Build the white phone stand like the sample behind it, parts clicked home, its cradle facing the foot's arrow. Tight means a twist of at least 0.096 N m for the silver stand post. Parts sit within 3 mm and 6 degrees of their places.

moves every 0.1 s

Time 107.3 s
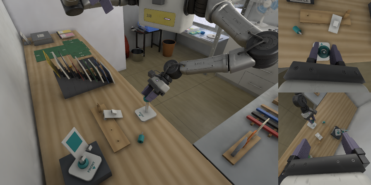C540 R467529406547573450476456413094e407540486 L509623386432567469459500591034e609556376

L502501501
L503501501500500501500
L502502501498500504500
L501503501497500507500
L501502500497500507500
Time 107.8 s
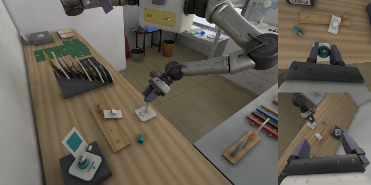C540 R467529406547573450476456413094e407540486 L509624386429562468459500591034e611559377

hold
L500500500
hold
hold
L500508500499500502500
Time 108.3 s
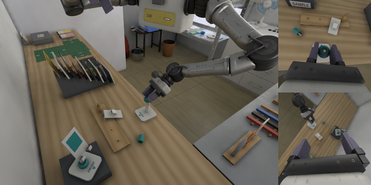C540 R467529406547573450476456413094e407540486 L509624386427559467459500591034e612561378

L500516500498500504500
L500519501
L500519500
L500520499
L500520500
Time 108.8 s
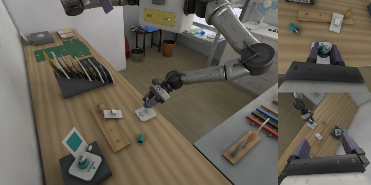C540 R467529406547573450476456413094e407540486 L509635386425556466459500591034e612568380

L500520501
L500520500
L500518500
L500515500
L500512500
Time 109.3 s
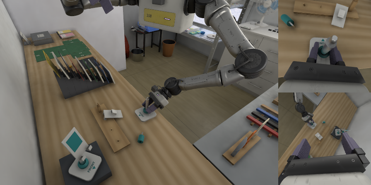C540 R467529406547573450476456413094e407540486 L509645386425556466459500591034e610574382

L500509500500500500518
hold
L500501500
hold
hold
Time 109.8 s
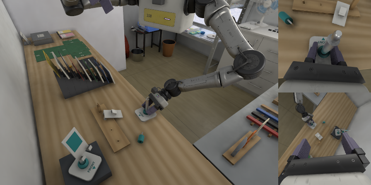C540 R467529406547573450476456413094e407540486 L509646386425556466459500591045e609575383

hold
hold
hold
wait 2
L509497504
L519493508
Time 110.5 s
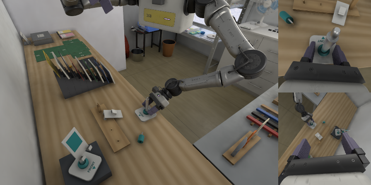C540 R467529406547573450476456413094e407540486 L512645387425556466459500591052e611575383

L526490511e521489503
L527487511
L523476507
L520465502501498500496
L511460490502492499500
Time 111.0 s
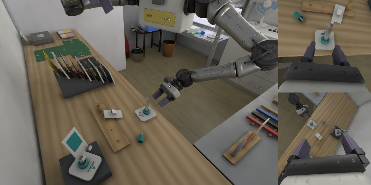C540 R467529406547573450476456413094e407540486 L523635391425557465458500591052e624566385

L501461479503485497500
L493469473505480496500
L489479472506477496500
L487486473506476496500
L486490473506476495500e467499486
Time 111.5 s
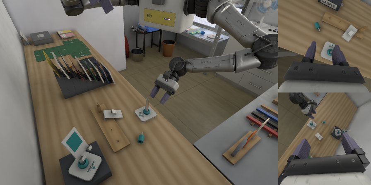C540 R467529406547573450476456413094e407540486 L520619376449566445424496565048e618560380

L485494472505476495500e464499486
L483497470505476495500
L481502468506477495500
L479508466506478496500
L479518465504483497500
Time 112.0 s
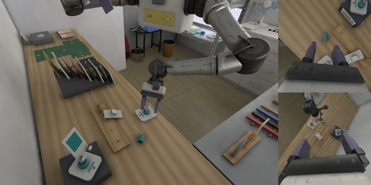C540 R467529406547573450476456413094e407540486 L510621359481576437404498528048e597561374

L480527467502489498500
L484535472501495499500
L489537480
L495531487
L498522492
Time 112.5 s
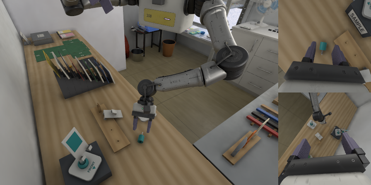C540 R467529406547573450476456413094e407540486 L503637347487577437402500520048e585569376

L500511496
hold
hold
hold
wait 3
L499508496
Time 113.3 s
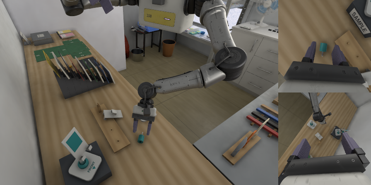C540 R467529406547573450476456413094e407540486 L503639346486577437402499521048e584570376

L498516493
L498518493500500499500
L498515493
L498514493
L499512494
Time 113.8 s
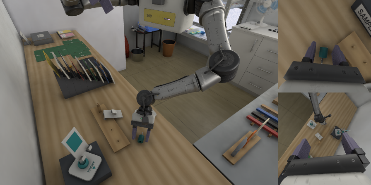C540 R467529406547573450476456413094e407540486 L502647343487577437402500521048e581574378

L500507497
hold
hold
L500500500500500500464
hold
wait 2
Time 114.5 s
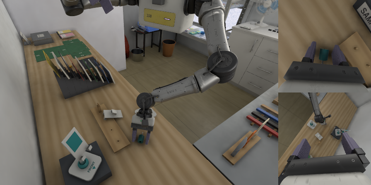C540 R467529406547573450476456413094e407540486 L502649341487577437402500521046e580575378

hold
hold
hold
hold
hold
hold
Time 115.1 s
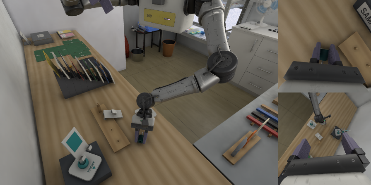C540 R467529406547573450476456413094e407540486 L502649341487577437402500521025e580575378

L500489500
L500476502502499501500
L502467508509497501500e510478491
L505466515517495501500
L505470519521494501500
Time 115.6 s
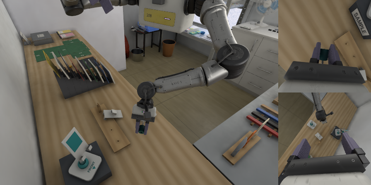C540 R467529406547573450476456413094e407540486 L503635346488586450401495516025e584567375

L505475522522494501500
L505478523522494502500
L505480522523494502500
L505482522523494501500
L505484522523493501500
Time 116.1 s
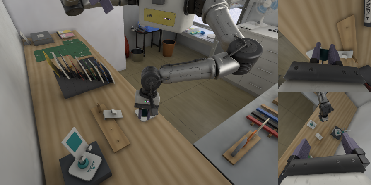C540 R467529406547573450476456413094e407540486 L506624358489599488401489500025e590561373

L504485522523493502500
L505485522523494502500
L505486522522494502500
L504487522522494501500
L504488522523493501500
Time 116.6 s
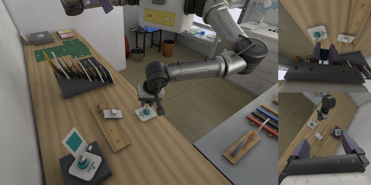C540 R467529406547573450476456413094e407540486 L508616370484595527402489483025e594561374

L504489522523493502500
L504491521522494502500
L504492521522494502500
L504494521522494502500e509507504
L504498521521494502500e508509504
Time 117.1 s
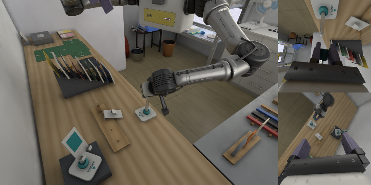C540 R467529406547573450476456413094e407540486 L510612382475576561406495468025e599565376

L503507518519495501500e506513506
L502515514515495501500
L501518507508497501500
L501517502
L500510500
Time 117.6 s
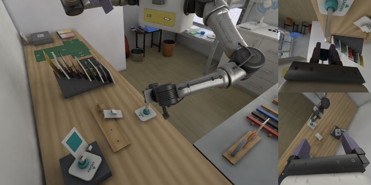C540 R467529406547573450476456413094e407540486 L511619387470563572408500462025e600571379

hold
hold
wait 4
L500501500
L500503500
L500505500501499500500
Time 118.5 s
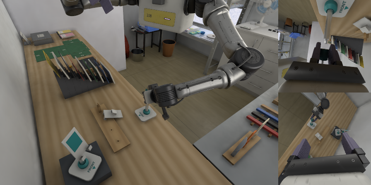C540 R467529406547573450476456413094e407540486 L511620387470563572408500462025e600572379

L500506500
L500506500500499500500
L499505499
L499505499500499500500
L500504500
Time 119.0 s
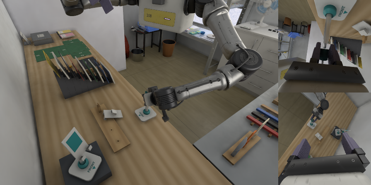C540 R467529406547573450476456413094e407540486 L511623386469563571408500460025e600573379

L500504500
L500505500
L500505500
L500505500
L500505500
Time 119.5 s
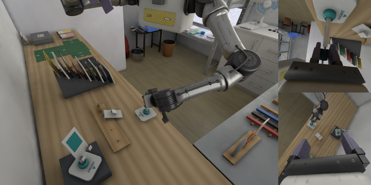C540 R467529406547573450476456413094e407540486 L511626386469563571408500460025e599575380

L500505501
L500503501
L500501500
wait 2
L500503500
L500505501
L500508502
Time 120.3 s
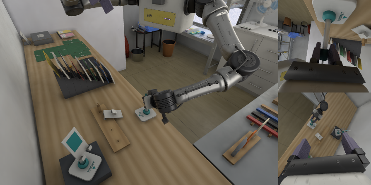C540 R467529406547573450476456413094e407540486 L511627386469562572408500460025e599575380

L500510502
L500512503
L500513503
L500514504
L499515504
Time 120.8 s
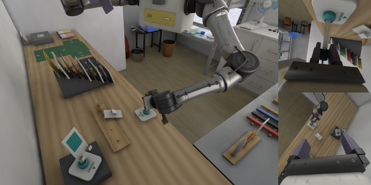C540 R467529406547573450476456413094e407540486 L511627386469561572408500461025e599576380

hold
L499514503
L500512503
L500508502
L500505501
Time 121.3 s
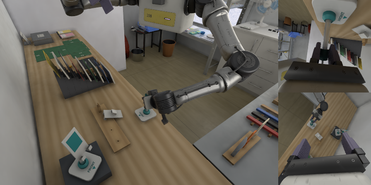C540 R467529406547573450476456413094e407540486 L511627387469562572408500461025e599576380

L500502501e501495498
L500500500
L500498500
hold
hold
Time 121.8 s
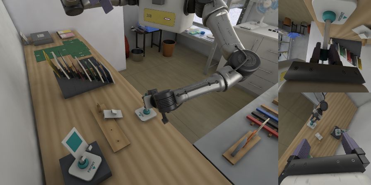C540 R467529406547573450476456413094e407540486 L511627387469563571408500460025e599575380

hold
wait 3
L500500499500500500515
hold
hold
hold
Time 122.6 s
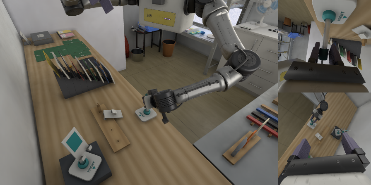C540 R467529406547573450476456413094e407540486 L511627386469563571408500460034e599575380

hold
hold
hold
hold
R500511497 L504494492
R501524494501499502500 L507486484
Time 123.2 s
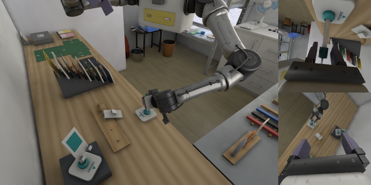C540 R467532405546573450476456413094e407541486 L512625384469563571408500460040e599574380

R503536491502498504500 L510481478
R503543488503497506460 L512479476498500500500
R503549487505496508460 L517477473494501499500
R503550487506496510460 L522475469488503497538
R503550487506495512500 L526476469483504496500
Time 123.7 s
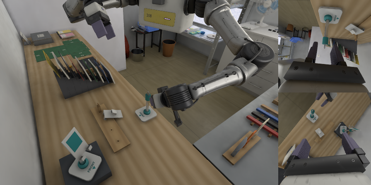C540 R468557399538583460488461409090e410549482 L521612370473572563407498463040e604566377

R502551487506494513500 L528479471480504496500e521473497
R502551488507494514461 L528482475479505496500e521475499
R502550488507494514500 L527483477478505496500e521478501
R502549488507494514500 L526485478478504495500e519480502
R502550488507494514500 L526485479478504495500
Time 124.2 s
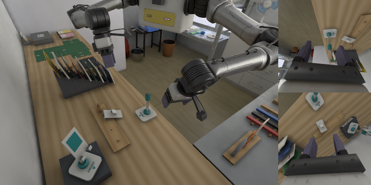C540 R470585392519595475508473404046e418554473 L536603357484594531404492472077e616553377

R501550488507494514500 L526485480478505496500
R501550488508494514500 L526485480478505496500
R501549489507494514500 L526485480479505495500
R500549489506494514500 L526484480479504495500
R499550490506494513500 L527484480478504496500
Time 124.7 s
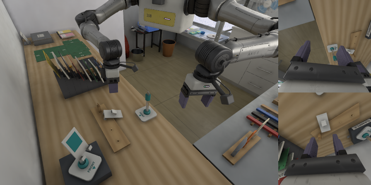C540 R470612385495599489525490404046e431559463 L550594346493599492402492485078e627546381

R500549491506495511500 L527484480478505496500
R499547493504496508500 L528483480478505496500
R498542495503497506500 L529482480479504496500
R498532497 L531481479479504496500
R499521498 L533479477479505496500
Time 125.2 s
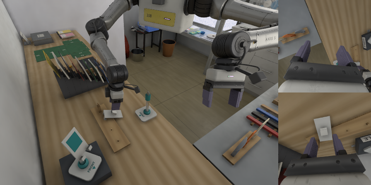C540 R469634382484599495530500405046e444567457 L567584334498588453400496496078e640540389

R499510499500500501500 L534478476481504496500
R499503500 L532478477484503497500
L525482482490502498500
L517488488495501499500
L508495494
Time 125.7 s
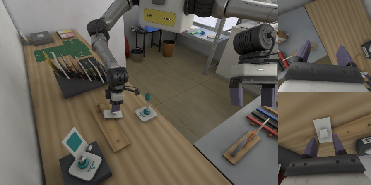C540 R469636382483598495531500405046e445569457 L580575325499577436400500501078e649536398

L502499498
hold
L500500500
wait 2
R498508501
R497516501
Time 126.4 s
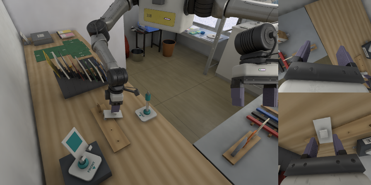C540 R468638382483598495530500405046e445569457 L581575325499577436400500501078e650536398

R498519501
R498517500
R498515499
R498514500
R499508500
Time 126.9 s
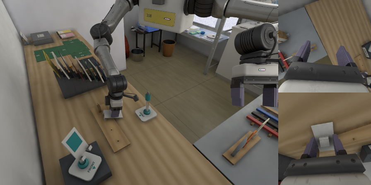C540 R467647383483598495530501405046e449573457 L581575325500577436400500501078e650536398

hold
hold
R500500500499500500464
hold
hold
hold
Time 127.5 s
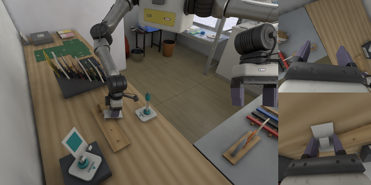C540 R467647383483598494530500405040e448574457 L581575325499577436400500501078e650536398

hold
hold
hold
hold
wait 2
R500488499500500499500 L489502506502500501500
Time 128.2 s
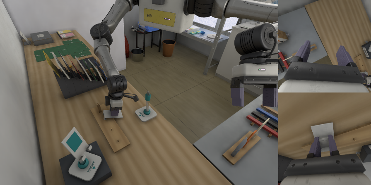C540 R467647382483598494530500405024e448574457 L581575325500577436400500501078e650536398

R502474499499502498500 L477505512505499503500
R505460498495507495500 L466507517510499507500
R510454497490511491500e475489510 L462508521515498511500
R515456496487515488500 L462508522518498513500
R518462495485518486500 L465508520519498514500
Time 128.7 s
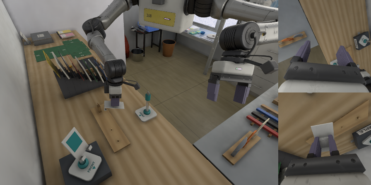C540 R472627381494598483514484402024e438568461 L563579334488588453401485497078e642539391

R519466494484518485500 L468506519520498514500e488502490
R519468494484518485500 L469506518520498514500e488502491
R519469494484518485500 L469505517519497514500e489504492
R520469494484518485500 L470505518519497514500e490505493
R521469494484518485500 L471505518519498514500e489505493
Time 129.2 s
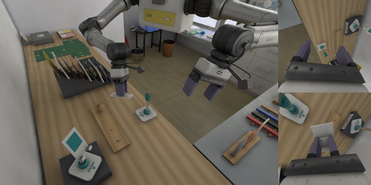C540 R482608378510588454473457414024e432570467 L546582344465593486409463482078e636541386

R521469494485518485500 L471504517519498514500
R521465494485518486500 L471503516519498514500
R521464494487516488500 L470503516519498514500
R518470495491510492500 L470503517520498514500
R512480497495505496500 L469503518519497514500
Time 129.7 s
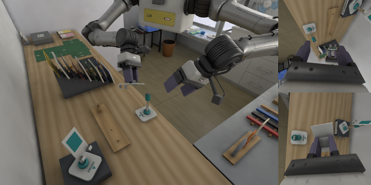C540 R493591375511571431440449438024e435575467 L530583353442580516422450462078e629546383

R506490499 L467503519519497514500
L465503520519498514500
L463504520518498514500e481517494
L463504519515498512500
L470503516510499507500
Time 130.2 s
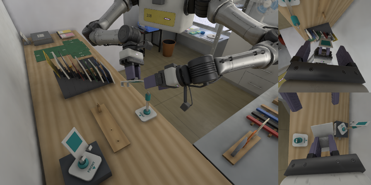C540 R495588375511570429439449440024e436574466 L513585362425556534436448443078e620555380

L480503511504499503500
L490502505501499501500
hold
hold
hold
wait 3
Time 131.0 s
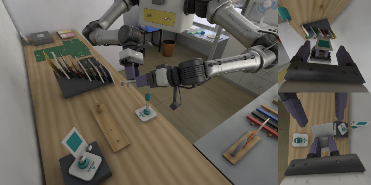C540 R495588375511570429439449440024e436574466 L505586366422550536439449439078e617558379

L493505503
L486510506
L484512507
L485510506
R500499500 L487509506
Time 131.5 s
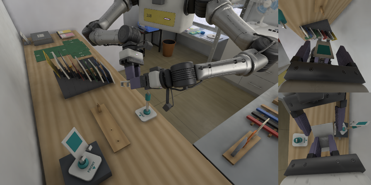C540 R494588375511570429439449440024e436574466 L499591369422550537439449439078e612561378

L489507506
L493504503
hold
hold
L501500500500500500464
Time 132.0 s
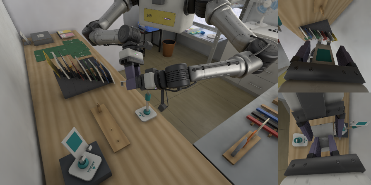C540 R494588375511570429439449440024e435574466 L496593370422550536439449439078e609563378

hold
hold
hold
hold
hold
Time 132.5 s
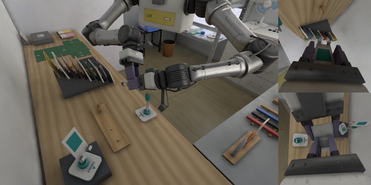C540 R495588375511570429439449440024e435574466 L496593370422550536439449439056e609563378

hold
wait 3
R500500500500500500510
hold
hold
hold
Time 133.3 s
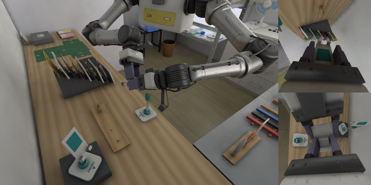C540 R494588375511570430439449439034e435574466 L496593370422550537439449439055e609563378

hold
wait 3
R499492508
R497484516500501499500
R494479523502503496500
R492478527504506492500 L500500501499501500500
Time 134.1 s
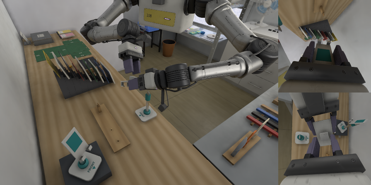C540 R493582381512570430436451440034e432573468 L496593370422550537439449439055e609563378

R489482528508511484500 L503500504494504499500
R487488526511516477500 L505501508489508498500e501490497
R486493523511517476500 L506502510484513497500
R486495521510516478500 L507502510480516496500
R488496518508512483500 L506501510477517495500
